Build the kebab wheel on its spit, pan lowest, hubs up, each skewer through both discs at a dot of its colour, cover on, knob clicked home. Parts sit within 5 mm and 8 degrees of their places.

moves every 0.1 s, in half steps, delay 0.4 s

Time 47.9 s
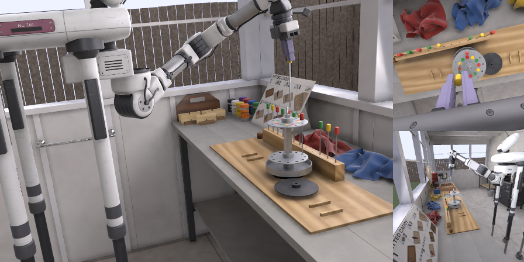C515 R580529573517598505529500404013e501512612

R493528525
R498536512
R499540504
R500544500
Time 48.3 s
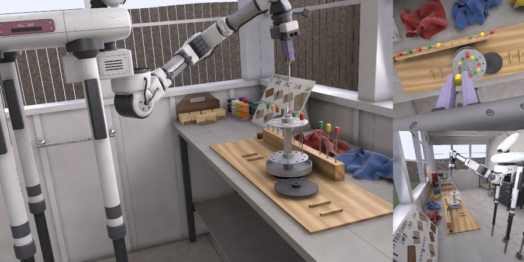C515 R579530573517598505529500404013e501513613

R500554500
R500568500
R500584500e488528522
R498594500e484522521
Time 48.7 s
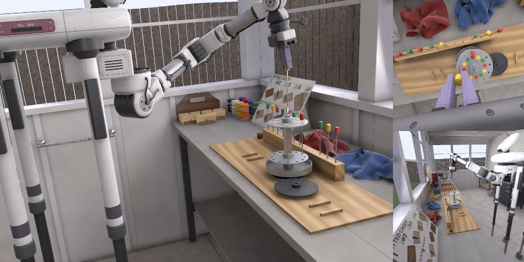C515 R578539577518598505529500404013e499519618

R498598500e488532520
R500596500e495542517
R500582500
R500564502
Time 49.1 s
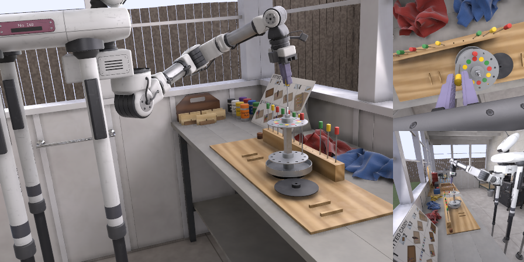C515 R579552577518598505529500404013e497524621

R498544500
R498528500500500500510
R500514500500500500507
hold
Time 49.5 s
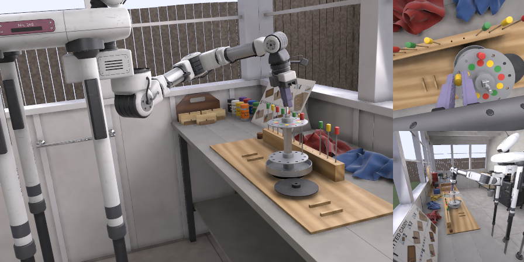C515 R578574577518598505529500404013e495533625

hold
R500500500
hold
hold
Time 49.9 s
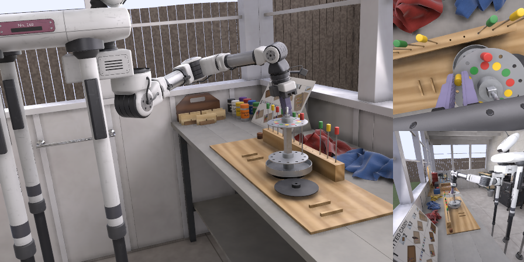C515 R578580577518598505529500404013e495535626

hold
R500484500
R504466499500500500514
R521456488
R541458477
R566476466
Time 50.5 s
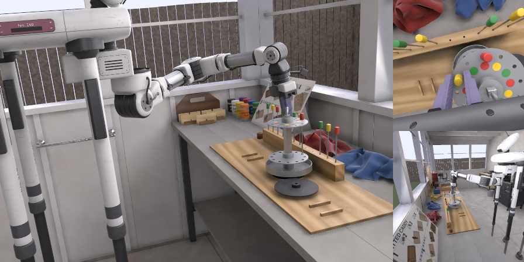C515 R578580577518598505529500404020e495535626

R581498458500500502500
R581516458
R572524463
R554524474
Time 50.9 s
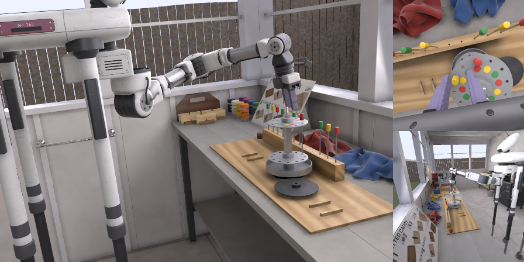C515 R583571575518598505529500404034e499531622

R534518482
R516510493
R506504499
hold
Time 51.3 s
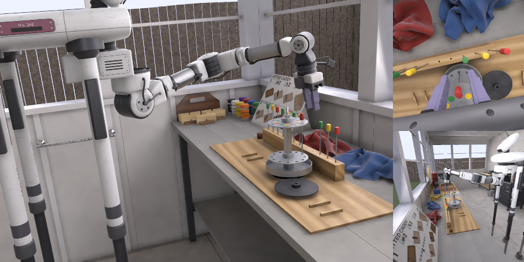C515 R599573566516599505529500404034e513531608

hold
R498516500
R498532500
R500542502
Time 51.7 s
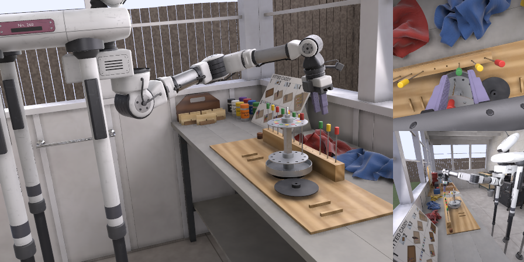C515 R604576564517599505529500404034e517532604

R500544502
R500540502
R500530500
R500516500
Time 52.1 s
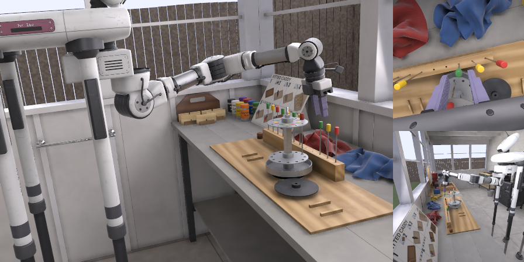C515 R604580564517598505529500404034e516535605

R500506500
hold
R500500500500500500474
hold
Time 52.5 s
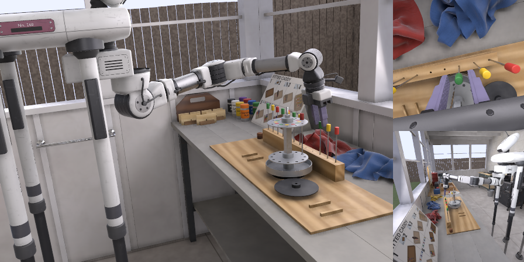C515 R604587564517598505529500404034e516538606

hold
hold
hold
hold
R500496500
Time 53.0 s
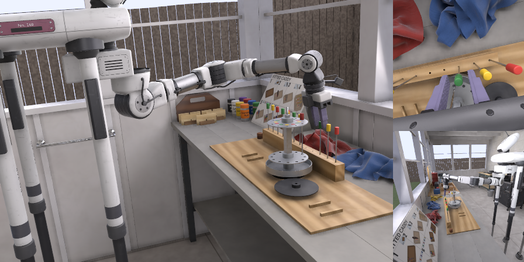C515 R604588564517598505529500404030e516538606

R500482500
R500460498
R500432498
R500408498
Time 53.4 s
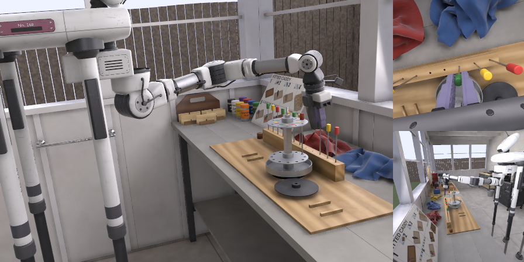C515 R604588564517598505529500404013e516538606

R498396500500502500500
R498390500
R494390501500504500500
R489392502500508500500
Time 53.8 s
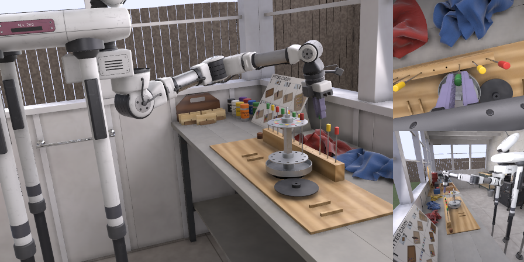C515 R604574564517598505529500404013e516531604

R481394505500516500500
R473398505500524500500e490460490
R466418508502530500500
R460440509502534500500
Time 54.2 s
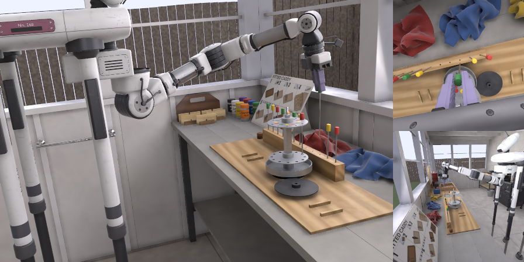C515 R603553564517598504526500403013e516522600

R455464510500536500500
R455482510500536502500
R459494511500536502500
R462498509500532502500
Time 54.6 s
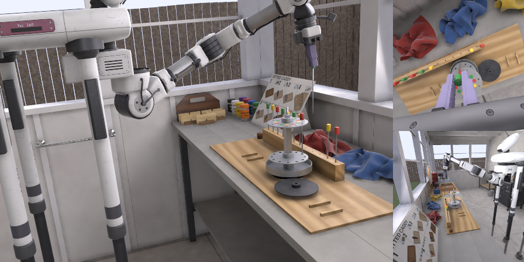C515 R597533565518598502507500400013e513514599

R470500507500524500500
R481500505500516500500
hold
R498502500500502502500
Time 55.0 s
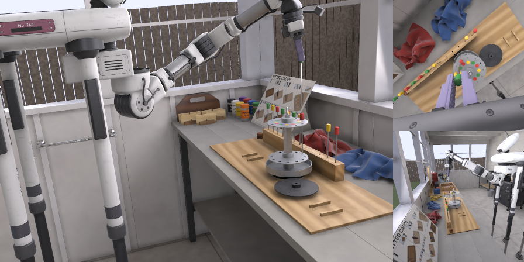C515 R587530567517598497480500402013e507513606

hold
R500500500
R501500504
R505506515
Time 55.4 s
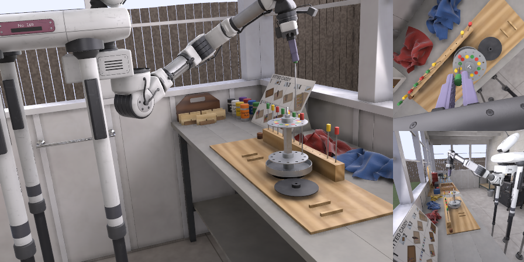C515 R584530568517598495470500405013e504514610

R509516526498500498500
R506528523
R502536513
R501540504
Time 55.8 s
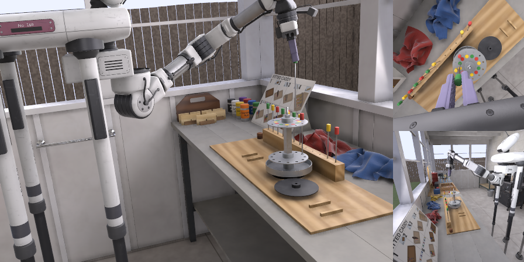C515 R584530569516599495470500405013e504514610

R502542500
R500554500
R498568500
R500584500
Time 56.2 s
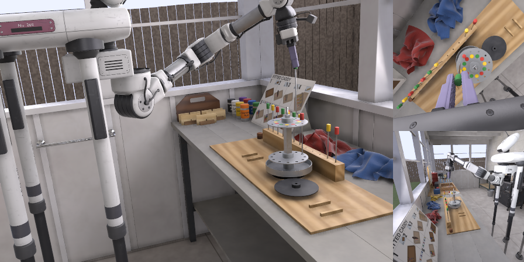C515 R585536573517598494470500405013e503517613

R500594500
R500598500
R500596500e497554518
R498582500e497550514
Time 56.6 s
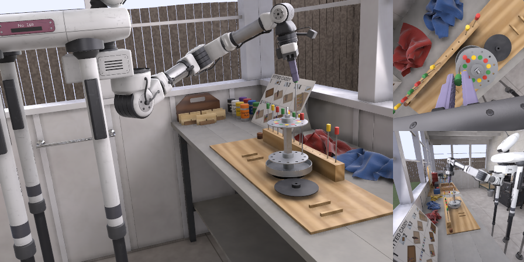C515 R585549573517598494470500405013e502523617

R498564500
R500542500
R500528500500500500510
R500514500500500500507
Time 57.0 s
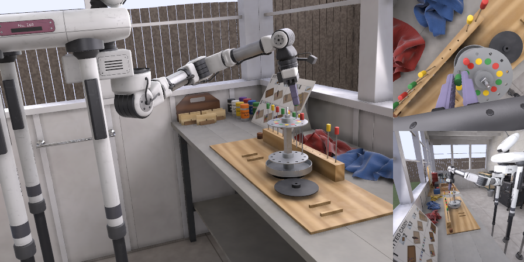C515 R585571573517598494470500405013e501534621

R500506500
hold
hold
hold
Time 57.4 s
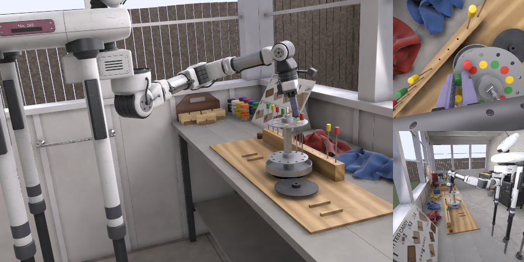C515 R585579573517598495470500405013e500540623

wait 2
R500484500
R500466500500498500514
R501458506500492500500
R502462513500486500500
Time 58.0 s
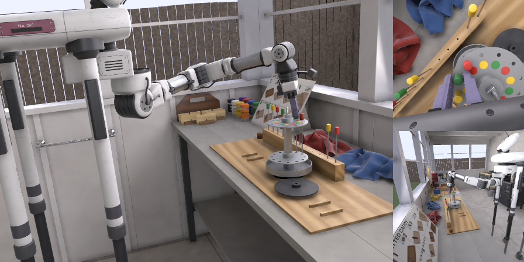C515 R585580573517598494470500405020e500541623

R503476517500476502500
R503490517500470502500
R505496517500466500500
R505500519500466500500
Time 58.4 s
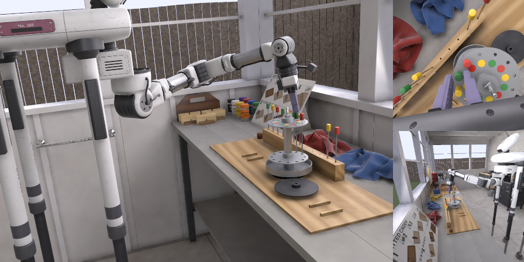C515 R585573574517598495474500403025e500536622

R504500521500466500500
R504500523502466500500
R503502525502466500500
R506504532500468500500
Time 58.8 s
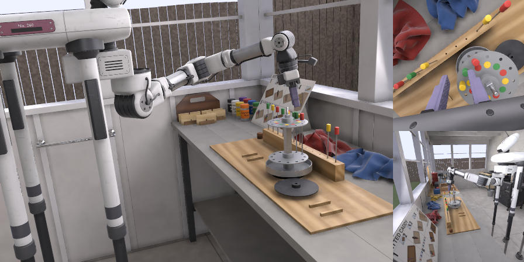C515 R586570577517598498493500400034e500534622

R512510557500480500500
R515516580500492500500
R516520588
R517518583
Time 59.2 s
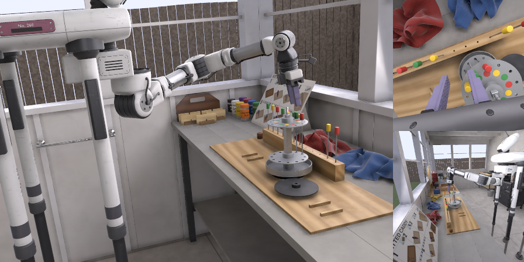C515 R586570582517599503519500402034e500533622

R513514561
R507510540
R503504519
R501500506
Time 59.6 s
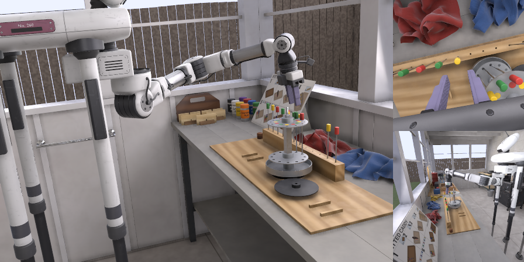C515 R590574599516599505528500404034e496535625

hold
hold
R500516500
R500534500
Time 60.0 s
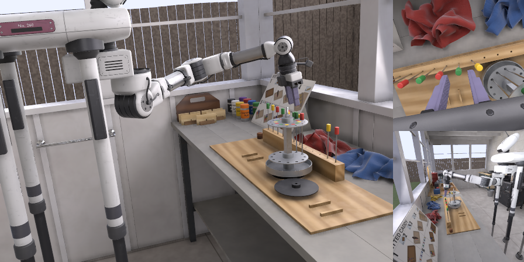C515 R591576607516599505528500404034e496536626

R502544500e499530506
R502544500
R500540500
R500532502
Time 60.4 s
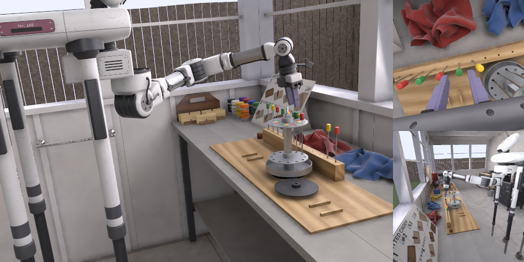C515 R591578607516599505528500404034e496536626

R500516500
hold
R500500500
R500500500500500500474
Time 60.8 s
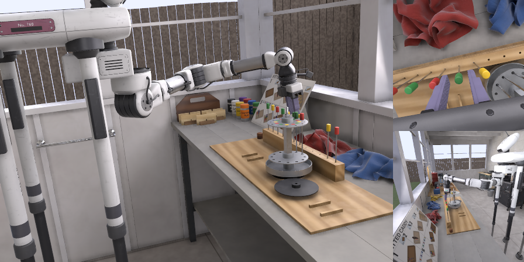C515 R591587607516599505528500404034e495542627

hold
hold
hold
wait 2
R500498500
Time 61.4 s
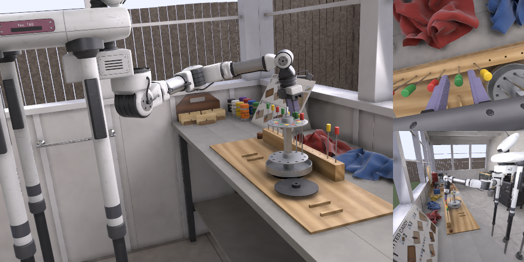C515 R591588607516599505528500404033e495543627

R500484500
R500464500
R500436498
R500416498
R500404500
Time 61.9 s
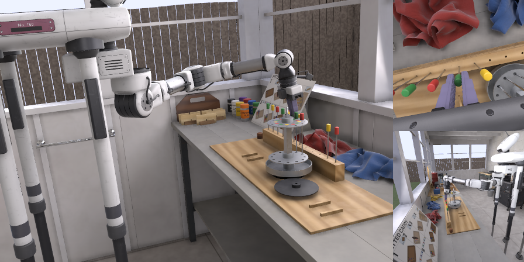C515 R591588607516599505528500404013e495542627

R498398500
R497396495
R496400487
R493406472
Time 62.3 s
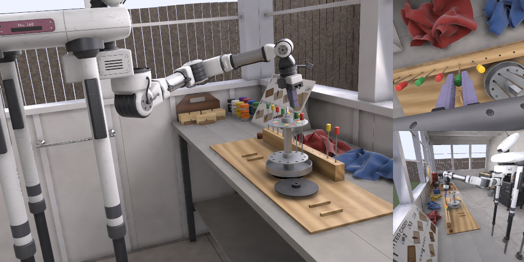C515 R591576607516598505528500404013e496536626

R486412455
R482426435
R480440423
R482454411
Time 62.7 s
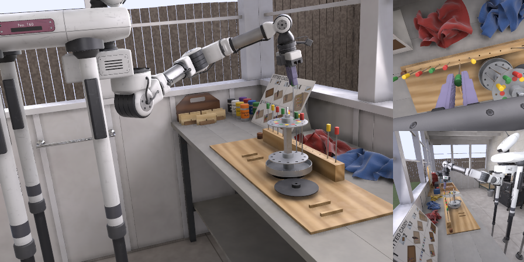C515 R591553606517599505528500404013e498525621

R483464405e518482471
R486476400
R490484400
R496488404
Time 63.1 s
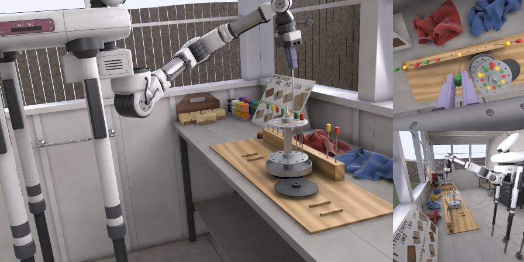C515 R587537593517598505528500404013e499515616

R498492412
R500496433
R500500457
R500500480
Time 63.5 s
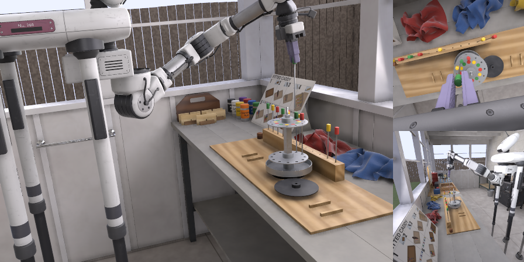C515 R584531571517598505528500404013e504511608

R501500494
hold
hold
R504510489500500498500
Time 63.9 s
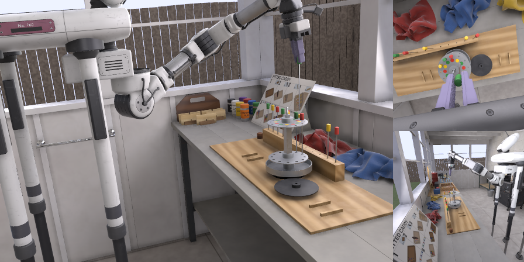C515 R584530556516599505528500404013e508509602

R506522479
R505532483
R503536493
R500540500
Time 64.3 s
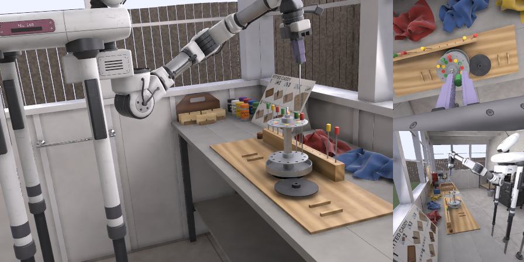C515 R585530556517598505528500404013e508509601

R500542502
R500554500
R500570500
R502586500
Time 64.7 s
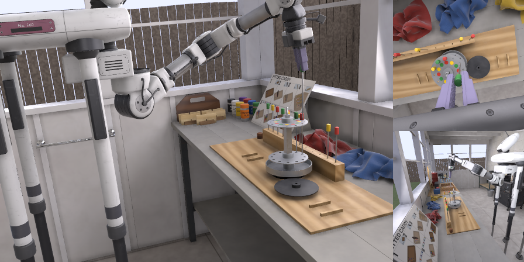C515 R585538552517598505528500404013e510512602

R502594500e504550523
R500596500e504554523
R500594500
R500578502
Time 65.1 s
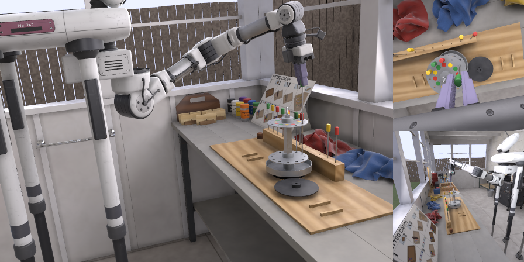C515 R586550553517598505528500404013e510517605

R500560500
R500542500
R500546500500500502510
R502540498498500502506
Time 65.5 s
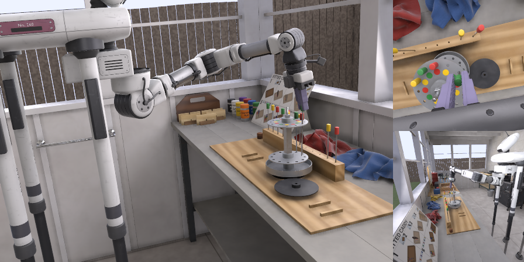C515 R586573553517598505528500404013e511529610

R502530500
hold
hold
hold
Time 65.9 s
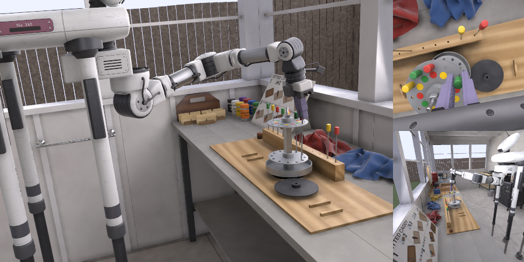C515 R585576553518598506528501404013e511531611

hold
R502500500
hold
hold
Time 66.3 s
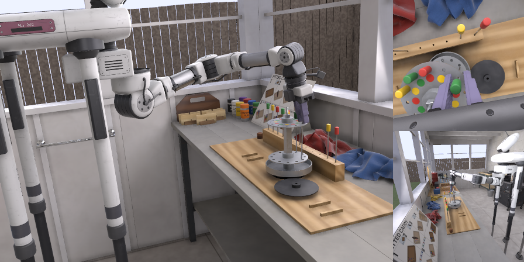C515 R585580553518598505528500404020e511533612

hold
R500488502
R500474502
R500468502
R500472502
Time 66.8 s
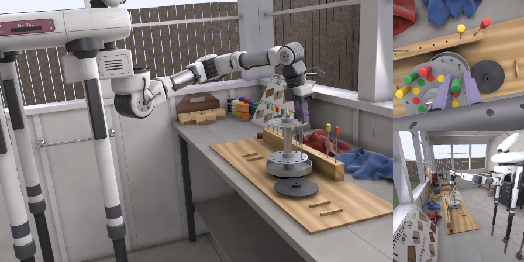C515 R586579553518598505528500404020e511533612

R500484502
hold
hold
R500500500500500500488
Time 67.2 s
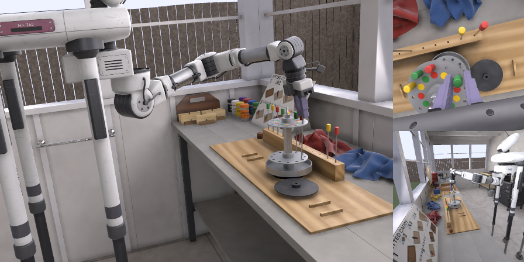C515 R586574553518598505528500404020e510531611

hold
hold
hold
hold
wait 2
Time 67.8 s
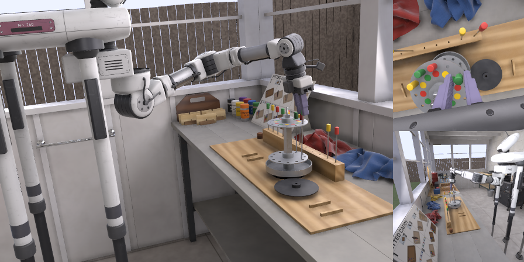C515 R586573553518598505528500404013e510529611

R500498500
R500494500502500498500
R498494500503500494500
R496498497501500492500
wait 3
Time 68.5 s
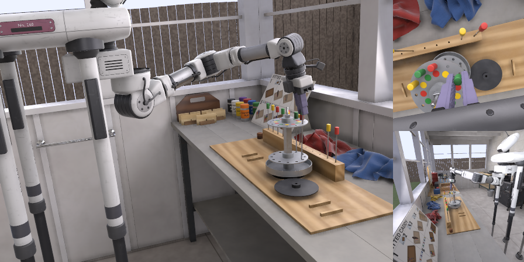C515 R586572553519598506528500404013e510529611

R500506500
R500516500
R500524502
R500526502
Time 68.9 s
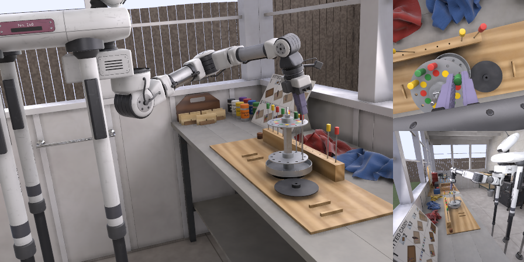C515 R585572553522597506528500404013e509529612

R500524500
R500518500500500500510
R500510500500500500507
R500504500
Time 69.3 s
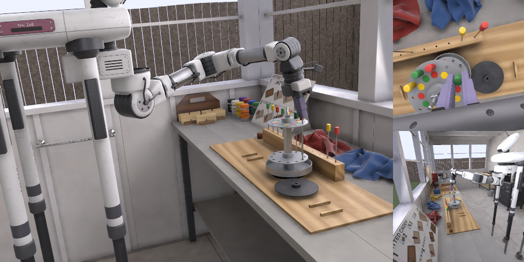C515 R585576553522597506528500404013e509530612

hold
hold
hold
hold
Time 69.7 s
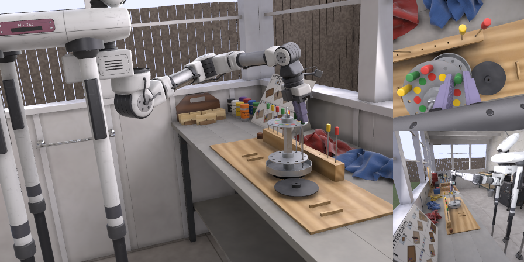C515 R585579553522597506528500404022e509532613

hold
R500482500
R506464501500500500514
R531458500499500504500
R560466497498500510500
R580494497499500508500
R586520498
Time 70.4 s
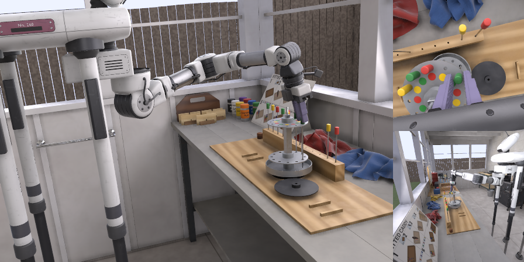C515 R585578553522597506528500404020e509531613

R569524501500500500500
R545518500
R523510498
R508504500
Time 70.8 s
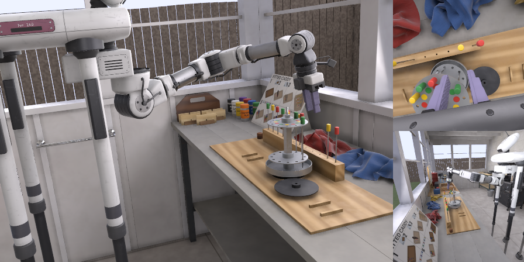C515 R596572553517598505528500404034e516529604

hold
hold
R500516502
R500532502
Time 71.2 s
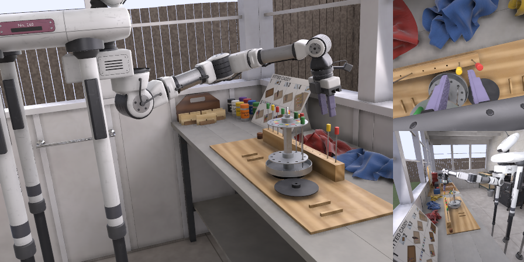C515 R607576553516599505528500404034e521532596

R500544502
R500544502
R500540502
R500532502
